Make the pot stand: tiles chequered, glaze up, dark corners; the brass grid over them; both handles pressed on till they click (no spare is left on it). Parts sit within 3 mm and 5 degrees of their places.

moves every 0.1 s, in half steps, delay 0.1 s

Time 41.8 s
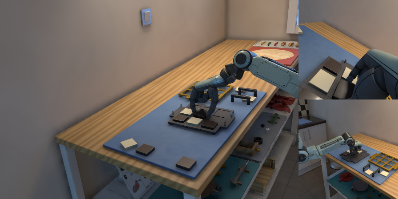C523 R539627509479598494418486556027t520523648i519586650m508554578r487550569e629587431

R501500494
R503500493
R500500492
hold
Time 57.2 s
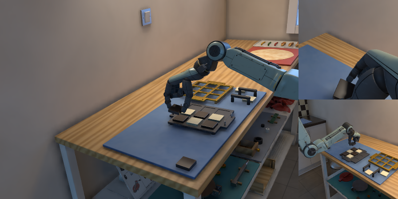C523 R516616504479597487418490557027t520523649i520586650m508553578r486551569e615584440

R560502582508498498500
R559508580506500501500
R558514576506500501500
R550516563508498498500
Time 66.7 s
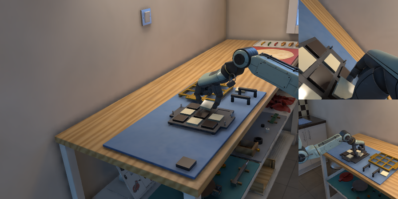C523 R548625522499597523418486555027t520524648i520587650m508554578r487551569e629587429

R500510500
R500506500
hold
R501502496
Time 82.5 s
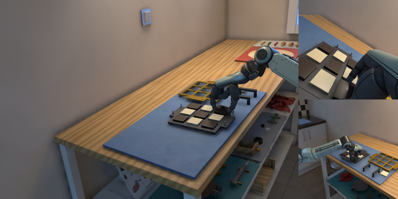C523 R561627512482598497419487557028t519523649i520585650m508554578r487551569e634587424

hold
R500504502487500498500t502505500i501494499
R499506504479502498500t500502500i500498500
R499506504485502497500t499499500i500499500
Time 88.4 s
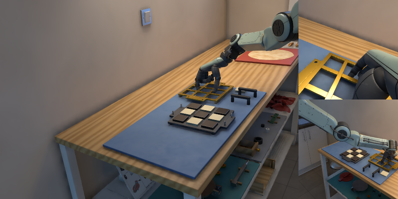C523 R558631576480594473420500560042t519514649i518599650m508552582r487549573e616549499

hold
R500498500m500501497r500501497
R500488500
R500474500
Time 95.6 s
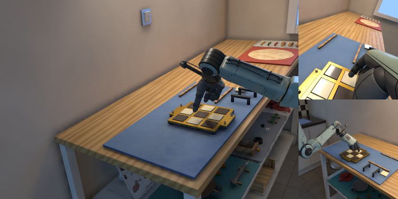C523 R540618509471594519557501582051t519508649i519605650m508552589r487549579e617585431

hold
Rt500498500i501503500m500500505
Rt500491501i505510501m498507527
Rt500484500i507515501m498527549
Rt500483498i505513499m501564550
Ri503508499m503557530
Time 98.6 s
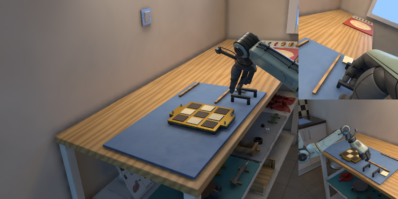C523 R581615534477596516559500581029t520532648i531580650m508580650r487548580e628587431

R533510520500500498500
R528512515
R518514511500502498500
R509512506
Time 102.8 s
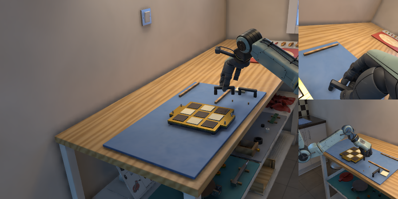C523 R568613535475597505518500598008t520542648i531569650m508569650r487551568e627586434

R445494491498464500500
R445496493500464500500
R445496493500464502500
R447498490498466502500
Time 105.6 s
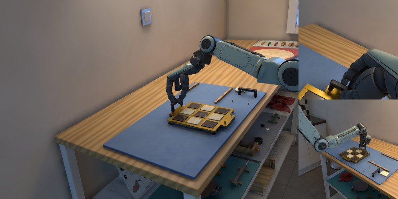C523 R517620526486597480419500558008t519542648i531569650m508569650r487551568e606576457

hold
hold
hold
R500504498t505534485i496482493m499484492
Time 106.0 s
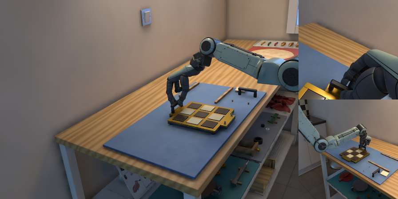C523 R517621526486597480419500558008t519542648i531569650m508569650r487551568e607576457

R500510498t507545476i495476489m499479488
R502512500m498478488
R502518500t507545476i496475489m501477488
R502522500i496474488
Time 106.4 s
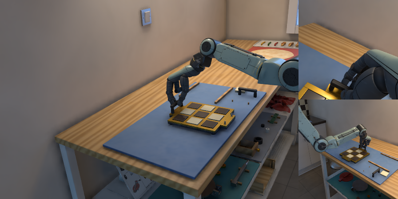C523 R517622526485597480419499558007t520543648i530569650m508569649r487551568e607576457

R502526498m496478488
R499530496
R499534494i492476489
hold
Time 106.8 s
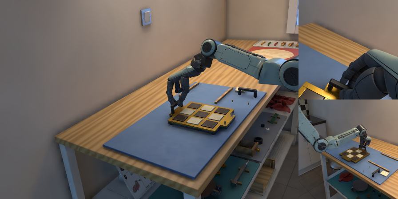C523 R517622526484597480419499558007t522543648i534568650m511569649r487551568e607576457

hold
hold
hold
R499524496
R499516496
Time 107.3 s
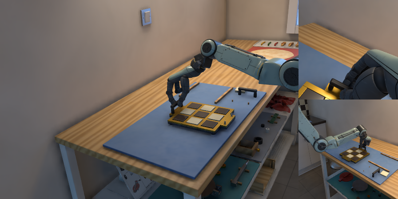C523 R517623526484597481418498558007t521543648i526569650m510569649r487551568e607576457

R499508496
R499500496
R499496496
R499494496
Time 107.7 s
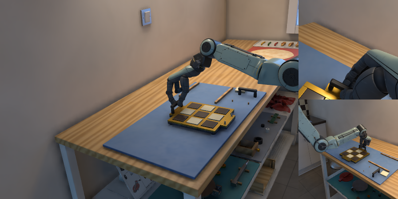C523 R517622526485597480418500558007t521543648i526569650m510569649r487551568e607577457

hold
hold
R500498498t502524491i501486495m498488495
R500500498t501500500i500499500m500499500
Rt500499500i499501500m500501500
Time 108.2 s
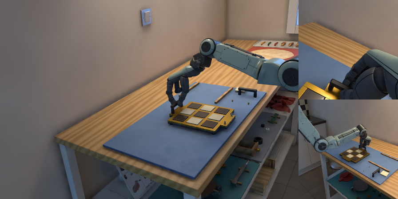C523 R517622526486597480419500558008t520542648i527569650m510569650r487551568e607577457

hold
Rt500500499i499501499m500500499
R502498498m500501500
R502482498t500496500i499505500m501504500r500500501
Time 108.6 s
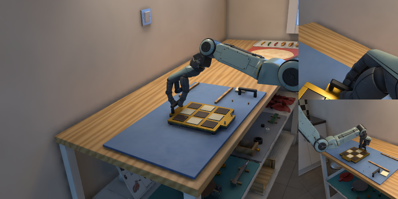C523 R517622526486597480419500558012t520540648i526571650m510571649r487551568e607576457

R504466499t500492500i501509500m500508500r500498505
R518458507500508500500t500492501i502509500m499508500r500499506
R535458513500520500500i503505500m499505500r500499507
R551466518500528502500r500499506
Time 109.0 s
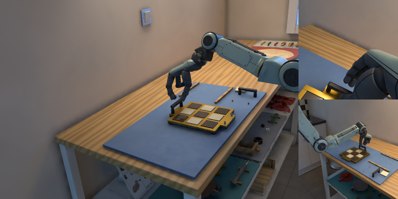C523 R520615527485597481421500562029t520532648i527580650m509580650r487550573e607577457

R561478520498532502500i503500500r500499505
R566486521498534500500r500499503
R566490521500534498500
R566494521500534498500
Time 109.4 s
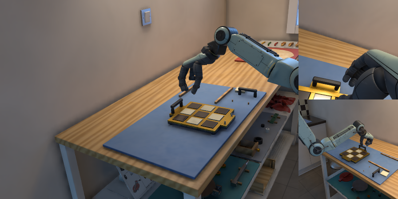C523 R535610532479597485442499581031t520531649i531581650m509581650r487548579e615581451

R566496523500534500500
R566496521500534500500
R566496521500536500500
R564498522500536498500
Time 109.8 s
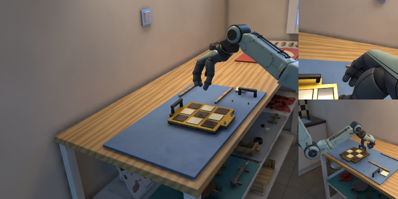C523 R548609537475596491462499593031t520531649i531581650m509581650r487548579e619583447

R564500522500534498500
R564502522500534500500
R564502522500534500500
R564502522500534498500
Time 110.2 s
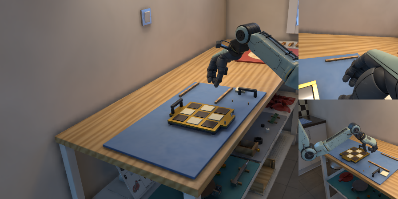C523 R562609542473596497488500599031t520531649i531581650m509581650r487548579e623584443

R564502522502534498500
R564506522502536500500
R564506522500536500500
R564506522500534498500
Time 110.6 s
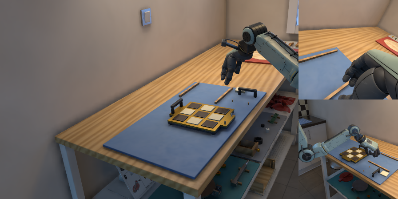C523 R576610547473596505516499599031t520531649i531581650m509581650r487548579e626585441

R564508522500534498500
R563512520500534500500
R563516520500534500500
R561520520500534498500
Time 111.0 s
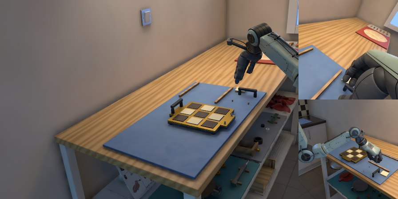C523 R591612552475596511541500591031t520531649i531581650m509581650r487548579e627585441

R557524521500532498500
R540530516500524500500
R522532508502512500500
R509522502
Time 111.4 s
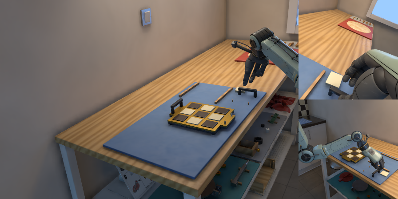C523 R601617557477596516559501581031t520531649i531581650m509581650r487548579e628585442

R502508500500502498500
hold
R498498500500500500500
R500502500
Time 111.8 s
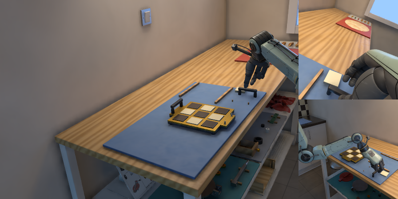C523 R602619557478596516560500580031t520531649i531581650m509581650r487548579e628585442

R500514500
R500524500
R500526500
R500524500
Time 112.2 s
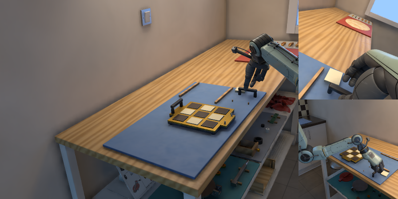C523 R602623557478596516560500580031t520531649i531581650m509581650r487548579e628585441

R500518500
R500514500
hold
hold
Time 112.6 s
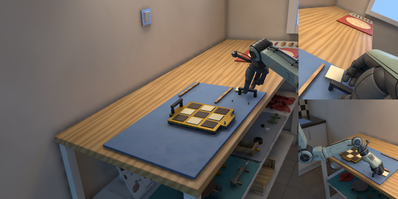C523 R602627557478596516560500580031t520531649i531581650m509581650r487548579e629585440

hold
Rt500504500i500497500m499497500
Rt500506500i500496500m499495500
Ri500496500
Rt499505500i500496500m500495500
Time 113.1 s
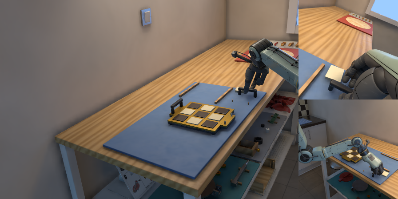C523 R602627557478596516560500580023t520536649i531577650m508577650r487548579e629585440

Rt499504500i500496500m500495500
Rt500505500i500496500m500495500
Rt500505500i500495500m500495500
Rt500502500i500495500m500495500
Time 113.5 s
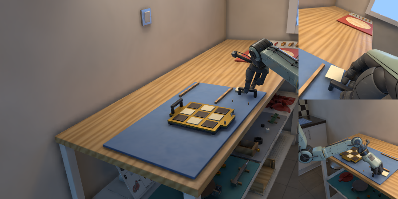C523 R602627557478596516560500580012t519540649i531572650m508572650r487548579e629585440

Ri500499500m500499500
Rt501511497i499497499m500496498r500500499
R500502498t502520493i499494497m500493496r500500496
Rt503524491i498490496m499490495
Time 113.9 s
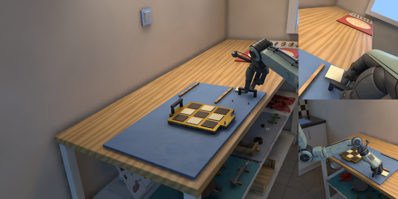C523 R602627557478596516560500580010t520542649i531571650m508570650r487548579e629585440

Rm499489495r500500496
R500500500t502522492i498488496m499488494r500500497
R500492500r500500497
R500478500r500501497
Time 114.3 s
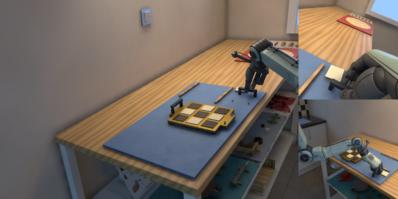C523 R602626557478596516560500580008t520543648i531571650m508570650r487548573e629585440

R497466496500498500500
R494460491500494500500i498489496r500501497
R488462480500484500500
R479468468500474500500r500501498
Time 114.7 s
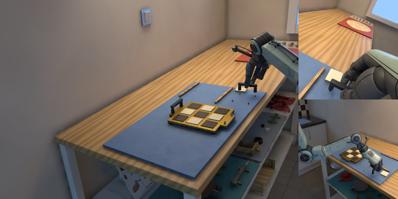C523 R601619555478596516557500582008t520543648i531571650m508570650r487550570e629585440

R473476457500468500500
R470480453500466500500r500502499
R472486453498464500500
R472488453498464500500
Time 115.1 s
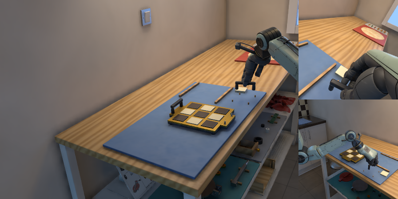C523 R595614545475596510535499594008t520543648i530571650m508570650r487551568e631586434

R470492453500464502500
R470494453500464502500
R470494453498464500500
R470494453498464500500
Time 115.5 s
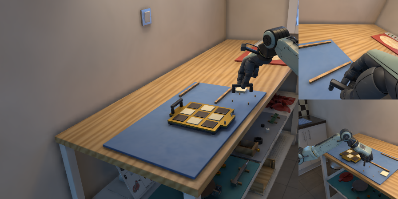C523 R589612534473596503508499600008t520543648i530571650m508570650r487552568e633587427

R468496455500464502500
R470498455498464502500
R470498453498466500500
R470498453498466500500
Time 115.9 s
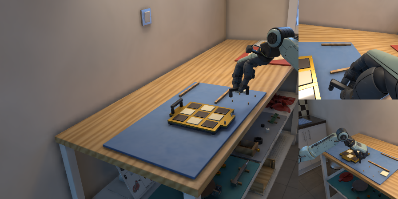C523 R582611524474596495480500598008t520543648i530571650m508570650r487552568e635587422

R468500453500464502500
R468502455500464502500
R470502453498464500500
R470502453498464500500
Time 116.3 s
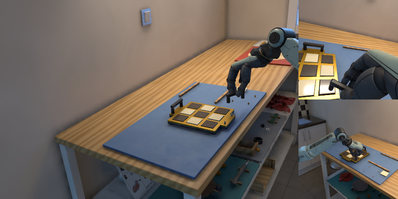C523 R575611513476596488455499589008t520543648i530571650m508570650r487552568e636587420

R468504453498464500500
R468506453498466500500
R468508453498466500500
R470512455498466500500
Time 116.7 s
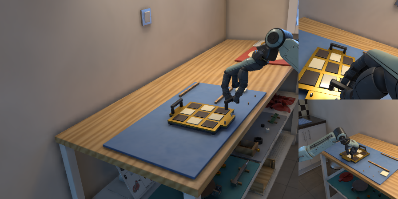C523 R568612502480596482432500574008t520543648i530571650m508570650r487552568e636587419

R474514462500470502500
R480516471500478502500
R488516482498486500500
R496508493
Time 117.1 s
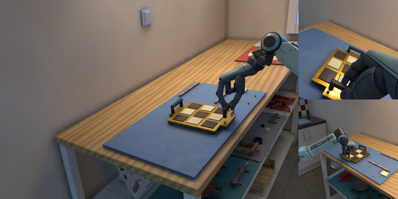C523 R563616494484596478419500558008t520543648i530571650m508570650r487552568e637587419

hold
hold
R500504500500498502500
R500510500501498506500
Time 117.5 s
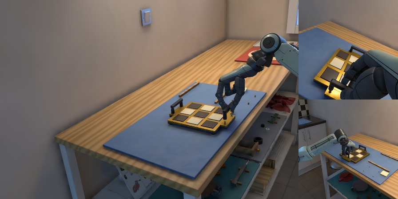C523 R563616494484596478418500557008t520543648i530571650m508570650r487552568e637587419

R502512500501498506500
R502512500
R500510500500498502500
R500512500
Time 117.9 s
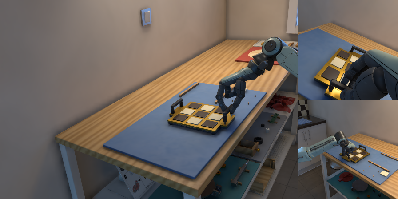C523 R563619494482596478417497556008t520543648i530571650m508570650r487552568e637587418

R500512500
R500512498
hold
R500502500
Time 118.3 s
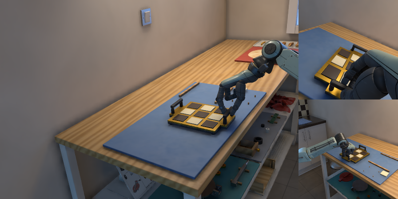C523 R563621494481596478417497555008t520543648i530571650m508570649r487552568e637587417

hold
Rt501521492m499489495r500500499
Rt502526490i498486495m499486494
R500504498t505540480i497479491m499480490r500499500
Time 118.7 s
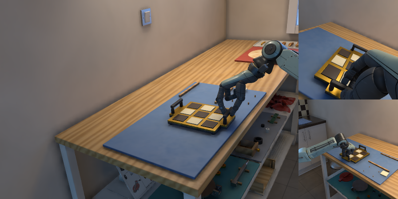C523 R563622494481596478417496555008t519543648i530571650m508570649r487552567e637587417

R500510498t506545476i496476490m499477488r500500501
R500514498
R500518498
R500524498i496476489m500477487r500500499
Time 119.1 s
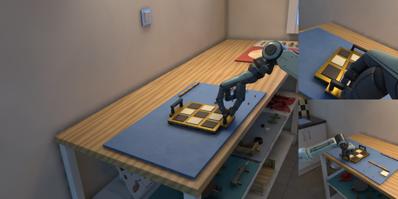C523 R563622494481596478417496555007t520544648i531571650m506570649r487552568e637587417

R500526498
R500530498t506546475i494477490m500478488
R497534495
hold
